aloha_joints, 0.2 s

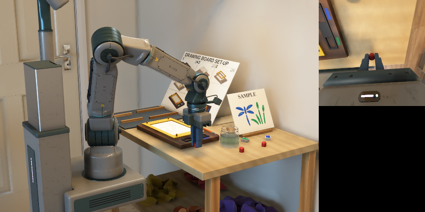R joints -63 -29 -84 128 -34 59 -2, 331 -210 54, 1 0 -100, 1 -100 0, 17. Torso joints 359. Base. Camera -645 -1563 631, 50 83 -25, 85 -52 -1
[-1.093, -0.503, -1.464, 2.233, -0.586, 1.038, -0.042, 0.15, 0.359, 0.000, 0.000, 0.000]

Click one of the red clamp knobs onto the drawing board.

[-1.073, -0.460, -1.310, 2.269, -0.510, 1.052, 0.053, 0.00, 0.359, 0.000, 0.000, 0.000]
